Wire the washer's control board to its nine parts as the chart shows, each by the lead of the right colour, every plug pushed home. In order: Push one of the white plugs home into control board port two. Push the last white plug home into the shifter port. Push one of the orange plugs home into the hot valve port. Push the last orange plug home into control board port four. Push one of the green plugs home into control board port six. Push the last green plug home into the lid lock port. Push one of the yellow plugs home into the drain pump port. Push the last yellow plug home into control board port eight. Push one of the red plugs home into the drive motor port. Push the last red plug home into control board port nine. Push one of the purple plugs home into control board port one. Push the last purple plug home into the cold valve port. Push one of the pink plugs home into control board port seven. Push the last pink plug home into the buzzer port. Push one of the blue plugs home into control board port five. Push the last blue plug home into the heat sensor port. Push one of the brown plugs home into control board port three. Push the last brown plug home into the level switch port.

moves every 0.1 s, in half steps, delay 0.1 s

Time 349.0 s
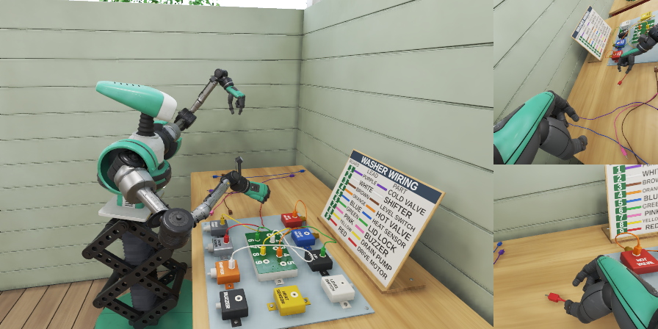C518 R516628543513571569598500482015t515526625i515568625m507544574r490540566l479539559e448610438 L486552634500600500415500553016t515475624i516432625m507457574r490460565l479461560e412565662

R491394445500512500500
R489398432502514500500e486448458
R486414420502516500500e472450449
R485436413500518500500e461456449
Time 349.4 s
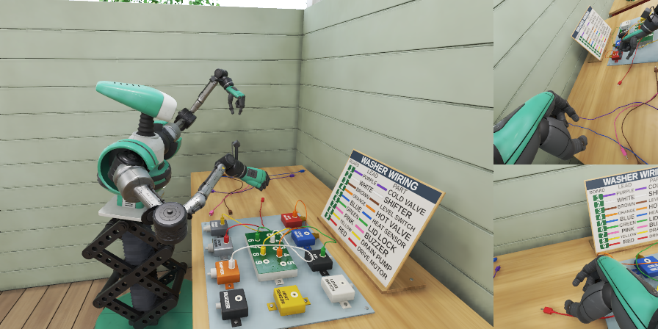C518 R514609530520570568596500472015t515526625i515568625m507544574r490540566l479539559e445601430 L486552634500600500415500553016t515475624i516432625m507457574r490460565l479461560e412565662

R486458428500516500500
R492474449500512500500
R497490473
L500500502500498500500
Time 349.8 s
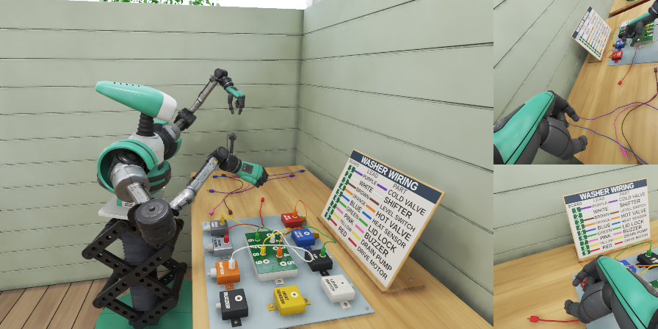C518 R512603518526570566593500464015t515526625i515568625m507544574r490540566l479539559e439596423 L486552634500600500415500553016t515475624i516432625m507457574r490460565l479461560e412565662

hold
hold
hold
B500500505
B500500520
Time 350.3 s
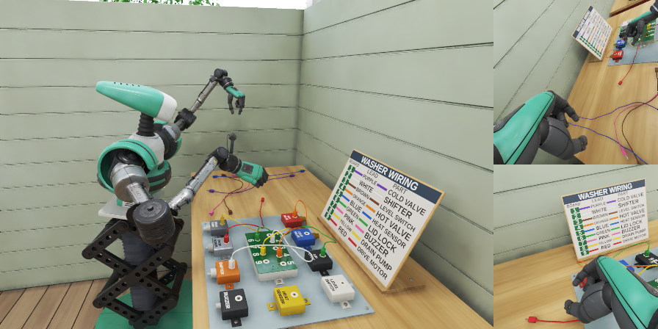C518 R513603519525570567594500465015t515526625i515568625m507544574r490540566l479539559e439596423 L486552634500600500414500552016t515475624i516432625m507457574r490460565l479461560e411565662

L500500500 B500499538
B500499551
R498498502 B500499553
B500499545
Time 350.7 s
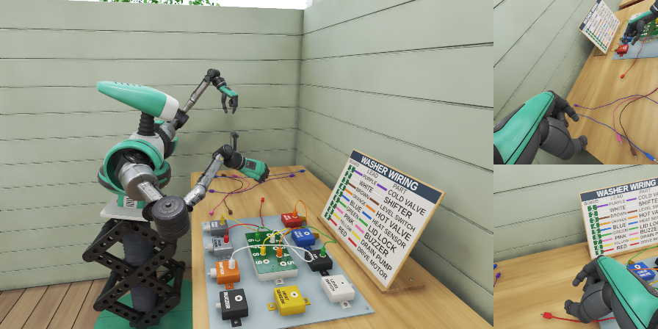C518 R514603535517570569597500477015t515526625i515568625m507544574r490540566l479539559e453596431 L473552646500600500409500540016t515475624i516432625m507457574r490460565l479461560e396565665

B500499527
hold
hold
hold
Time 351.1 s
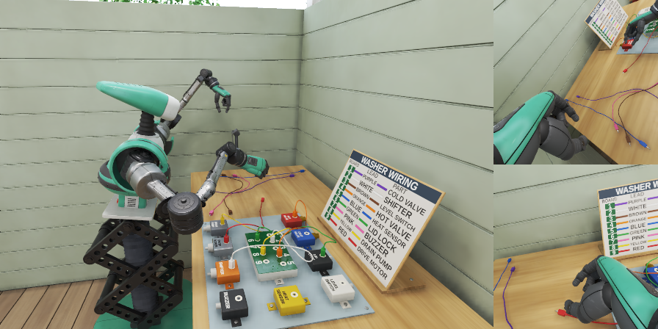C518 R514603541513570570598500481015t515526625i515568625m507544574r490540566l479539559e458596434 L468552650500600500407500536016t515475624i516432625m507457574r490460565l479461560e390565665

hold
R500502500
R500514500
R498532500
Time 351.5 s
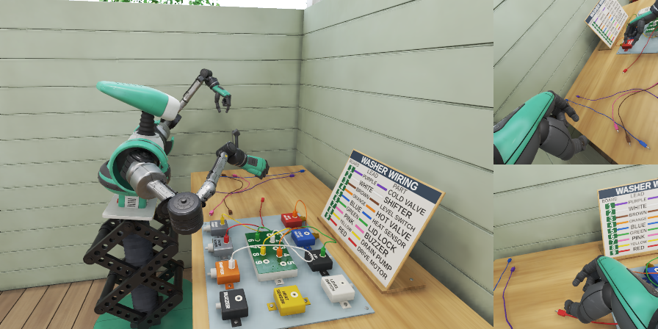C518 R514603541513570570598500481015t515526625i515568625m507544574r490540566l479539559e457597434 L467552650500600500407500536016t515475624i516432625m507457574r490460565l479461560e390565665

R498560502
R498584502
R501598506
R502598513498500500500
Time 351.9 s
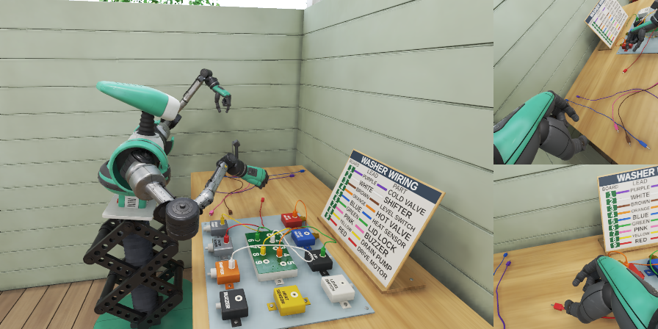C518 R514618541513570570598500481015t515526625i515568625m507544574r490540566l479539559e454602433 L468552650500600500407500536016t515475624i516432625m507457574r490460565l479461560e390565665

R502586521e499532514
R501570523
R502546521
R501528515500500500500
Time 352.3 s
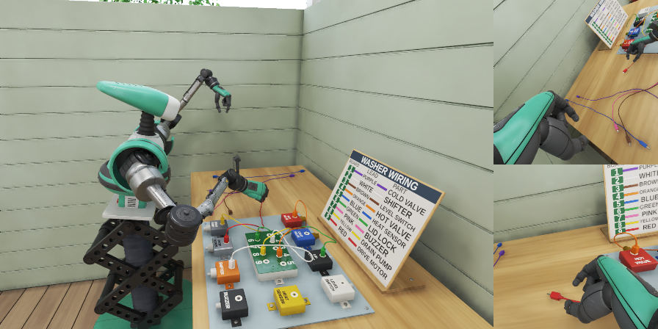C518 R514633546513571569598500481015t515526625i515568625m507544574r490540566l479539559e454608436 L468552650500600500407500536016t515475624i516432625m507457574r490460565l479461560e390565665

R502510509
hold
R500500500
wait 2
R504482499
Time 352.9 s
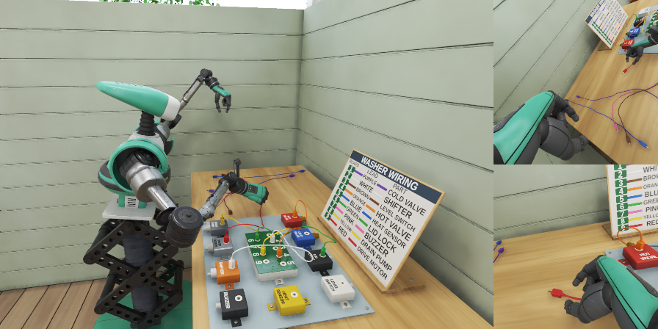C518 R514635547513571569598500481015t515526625i515568625m507544574r490540566l479539559e455609437 L468552650500600500407500536016t515475624i516432625m507457574r490460565l479461560e390565665

R509460496
R518426491
R525400489
R529384488e526452501
